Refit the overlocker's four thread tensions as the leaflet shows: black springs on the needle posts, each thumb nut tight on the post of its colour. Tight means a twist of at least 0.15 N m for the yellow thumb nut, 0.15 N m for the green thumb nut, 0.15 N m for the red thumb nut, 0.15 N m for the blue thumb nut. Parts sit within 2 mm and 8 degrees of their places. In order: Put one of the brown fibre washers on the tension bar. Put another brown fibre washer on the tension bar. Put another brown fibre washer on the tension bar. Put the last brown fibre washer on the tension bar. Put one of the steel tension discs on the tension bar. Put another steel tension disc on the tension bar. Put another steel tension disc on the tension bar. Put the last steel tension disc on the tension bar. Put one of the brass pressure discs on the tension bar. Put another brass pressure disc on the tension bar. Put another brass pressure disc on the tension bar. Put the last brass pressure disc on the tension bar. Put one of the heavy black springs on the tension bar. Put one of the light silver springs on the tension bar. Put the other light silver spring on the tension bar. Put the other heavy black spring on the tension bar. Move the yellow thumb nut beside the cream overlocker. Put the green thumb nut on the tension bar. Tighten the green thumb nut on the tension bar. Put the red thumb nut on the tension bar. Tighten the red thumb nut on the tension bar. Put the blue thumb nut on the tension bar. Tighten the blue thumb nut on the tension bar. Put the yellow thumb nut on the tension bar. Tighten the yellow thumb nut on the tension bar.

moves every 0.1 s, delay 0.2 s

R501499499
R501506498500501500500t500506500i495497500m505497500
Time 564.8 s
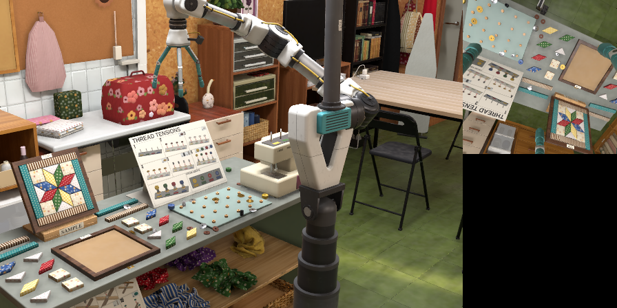C518 R459596746500600500422500437175t500404700i583548700m417548700e541557768

R502516498500503500500t500512500i490494500m510494500e505498509
R503532498500505500500t500512500i490494500m510494500e507500517
R504546498500507500500t500511500i491495500m509495500e508505525
R505557497500508500500t500511500i490495500m510495500e506512530
R505564496500510500500t500511500i490495500m510495500e504516530
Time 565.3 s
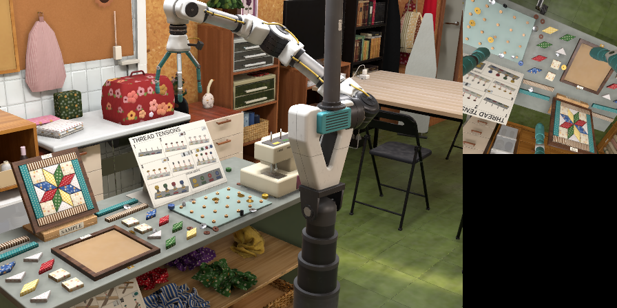C518 R459604746500600500419500441152t500418700i571541700m429541700e543557773

R506567496500510500500t500511500i491495500m509495500e501521529
R506568495500511500500t500511500i491494500m509494500e500526528
R506568496500510500500t500511500i491494500m509494500e497527524
R505567496500510500500t500511500i490494500m510494500e497526520
R505567496500510500500t500511500i490494500m510494500e496524516
